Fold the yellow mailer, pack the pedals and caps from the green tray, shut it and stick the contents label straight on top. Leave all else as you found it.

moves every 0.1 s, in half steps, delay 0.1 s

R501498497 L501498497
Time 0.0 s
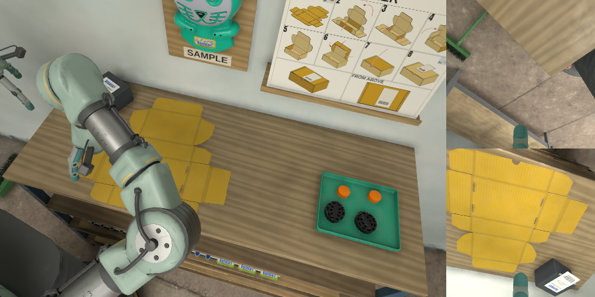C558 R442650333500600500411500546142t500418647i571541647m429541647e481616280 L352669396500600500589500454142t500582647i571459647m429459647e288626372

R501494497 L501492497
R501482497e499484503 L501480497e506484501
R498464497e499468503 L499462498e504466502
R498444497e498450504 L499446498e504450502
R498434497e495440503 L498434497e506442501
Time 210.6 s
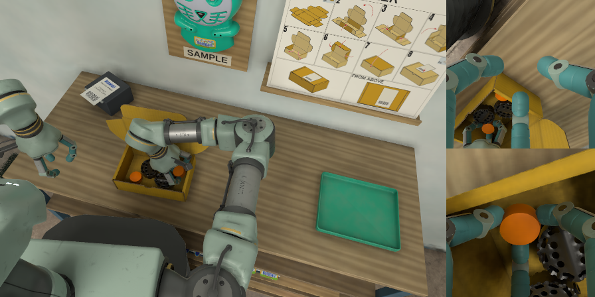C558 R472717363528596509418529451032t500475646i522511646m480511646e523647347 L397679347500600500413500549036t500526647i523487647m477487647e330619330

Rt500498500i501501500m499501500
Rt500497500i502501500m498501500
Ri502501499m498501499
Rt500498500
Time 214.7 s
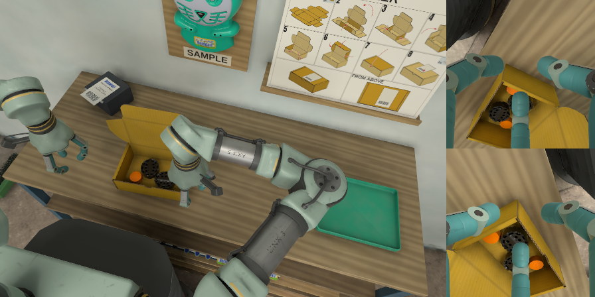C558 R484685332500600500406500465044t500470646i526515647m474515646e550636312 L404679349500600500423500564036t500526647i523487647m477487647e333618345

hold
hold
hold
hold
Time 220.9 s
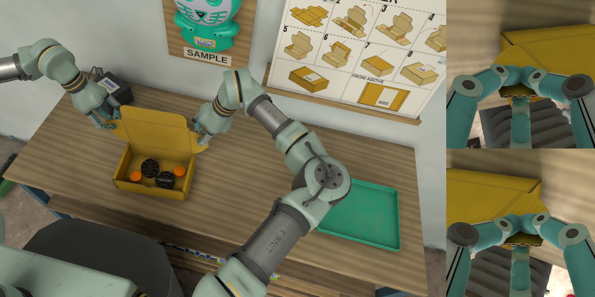C558 R490682373463593505572532438000t500493646i506502646m491505647e551633311 L425682384537593494587468538000t500507646i506497646m491495646e342625351

R497496483499542498500 L498496482498458501500
R493496474500566496500i483491488 L500496474499434503500m513508492
R490496469500580496500 L503496467499422506500
R489496467498582497500i483492488 L506496465499418506500m512508493
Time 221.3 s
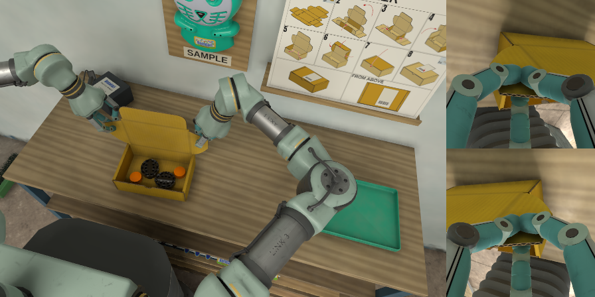C558 R490682370467593514554531422000t500493646i507502646m492506647e553633308 L425682381536593503575469559000t500507646i507497646m492494646e340625350

R484496467497582495500 L512498466497418507500t500490494i484507490m513510491
R481498470494582494500m518486487 L517498468495418508500t500489493i482508488m514512490
R475498471493582493500i481493487m517485487 L521498470494418509500t500487493i480508487m515514489
R473498472492582495500 L524496471494418509500m514514490
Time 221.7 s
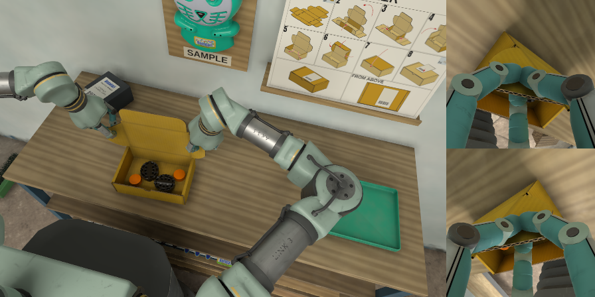C558 R488682365480595525511528405000t500493646i508502646m494507646e555633306 L426682376526595517538473588000t500506645i508498646m493493645e341623350

R470496474491580496500m516485487 L526496474493418507500t500487493i480508487e573476525
R470496479491580496500i481493488 L529496475491420508500t500487492i482509487m515513489
R469496481489582498500 L529496479490420506500
R472496485487582499500 L530496481487420506500
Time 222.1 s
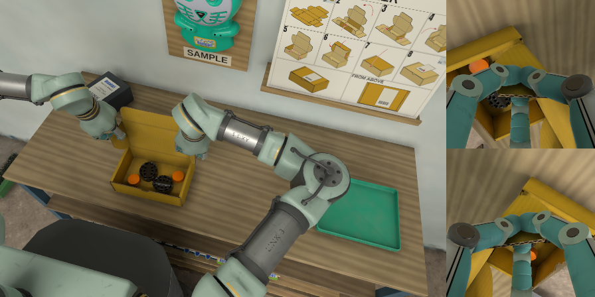C558 R484682361497596526459523412000t500493646i507502646m493506646e548630313 L430682372510597522487479597000t500507646i506497646m492495646e354619355

R471496488487582501500 L531498485486420504500m518511488
R473498491487576501500 L526498488488434503500
R475498494489570502500 L516498492491460501500
R481498496491552501500 L507498493496484500500
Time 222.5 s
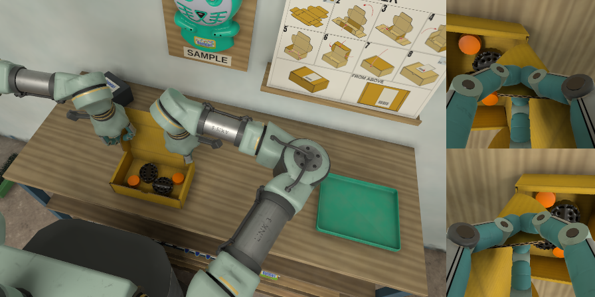C558 R480682360507598518423517439000t500493646i506502646m492505646e540629320 L434682370500598518449484585000t500507646i506498645m492495646e364619358

R488498496494530502500
hold
hold
hold
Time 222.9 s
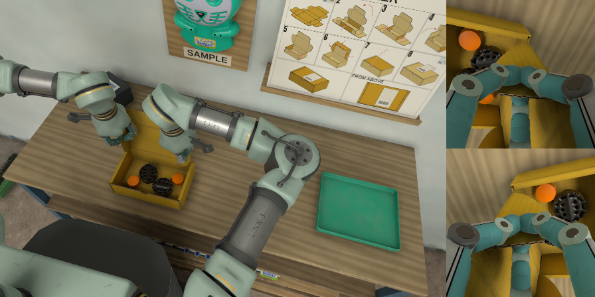C558 R479682359508598515415515449000t500493646i506502646m492505647e538630321 L434682370500598517448485584000t500507646i506498645m492495646e364619358

R502498496502484499500t500507496i491497495m509493494 L499498498502516499500t500493497i491505495m509506495
R507498496504468500500t500499500i499500500m501500500 L493498500504532500500t500499500i499500500m501500500
R513498494506454498500t500499500i501501500m499501500 L488498500506546498500t500501500i501499500m499499500
R515500493506452498500t500498500i502502500m498501500 L487500501506548498500t500503499i502499499m498499499
R515500493506452498500t500497499i503502499m497502499 L487500501506548498500t500504499i503498499m497498499
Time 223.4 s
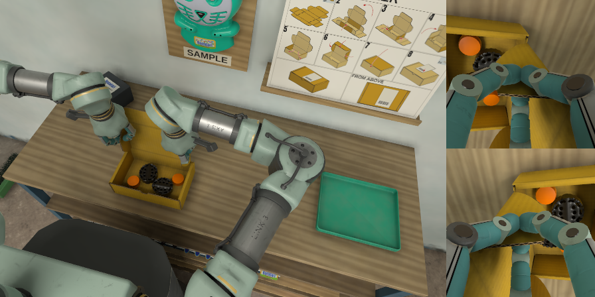C558 R480682359506598519423517438003t500491646i507502646m490506647e540629319 L433681370503598520460483590002t500508646i507497646m490494647e362618357

R513498494506454498500t500492500i508505500m494504499 L487500501506548498500t500509500i507495500m493496500
R514496496506454498500t500484500i515510500m489506500 L487496501508548497500t500516501i514491501m489494501
R514494496507454500500t500484500i515511500m491505500 L485494502508546497500t500516501i514491501m492495501
R515494498507454500500t500492500i512510499 L484492505507546496500t500508500i511492500
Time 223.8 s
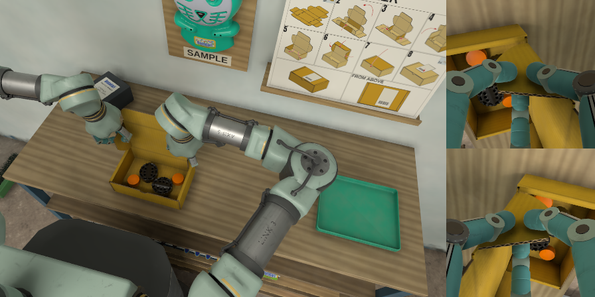C558 R482682359501597523444520419018t500483646i515507646m485509646e545629316 L431682371510597521488480597019t500518646i514493646m484491646e355619356

R515490498508454502500t500499500i504504500 L484492505505546497500t500501500i504496500m498499500
R517482497507454500500t500502501i498500501 L484482505504546495500t500498500i499499500
R518468491506456501500i496497501 L481470500505544497500t500498500i497501500
R519442486506462501500 L478440495504538495500
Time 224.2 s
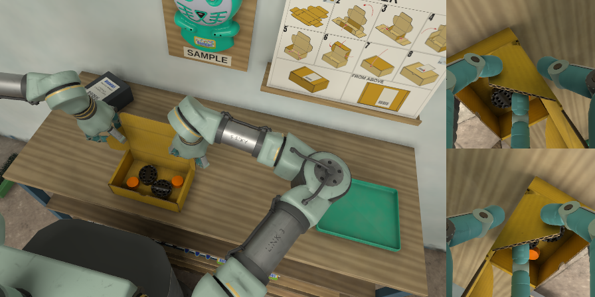C558 R485680358494596527469524408036t500475646i525515646m479512646e551630311 L429681372518596521515476596035t500525646i523486646m479488647e348620353

R519422478504470502500 L474422488505530497500
R514434481504482502500 L479432489502518496500
hold
R502490496500498500500
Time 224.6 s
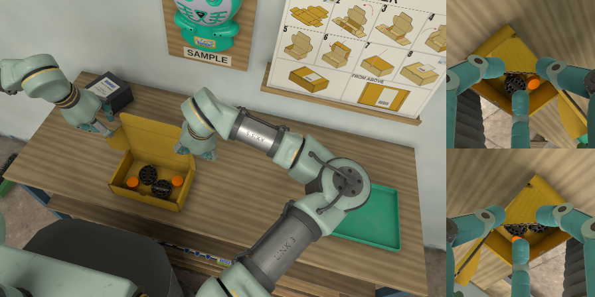C558 R488669356487595528488527404033t500476647i521512646m479512646e556624304 L424669371525595519533473590033t500524646i521487646m479488647e340615348

hold
R500498500
R501490497t500505500i497498500m503498500 L497494495t500505500i504498501m496498500
R508452497i496498500m504498500 L478474488496496500500t500510500i508496501m492495500
